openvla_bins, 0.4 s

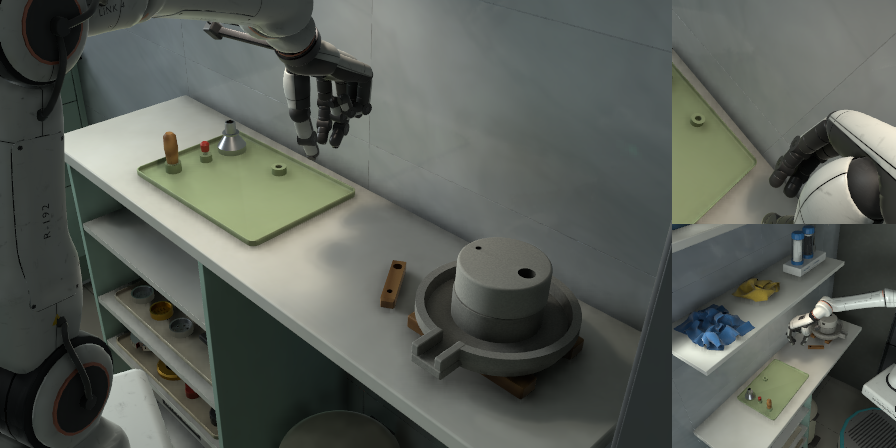R -24 -132 1239, 3 85 53, 50 -47 73, 29, tips 21 41 176, 34 91 178, 9 91 178, -14 57 94, -31 55 85. Camera 728, 0 -85 -53

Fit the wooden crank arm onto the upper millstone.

77 103 180 126 104 114 54 128 128 128 128 128 128 128 128 128 128 128 128 128 128 128
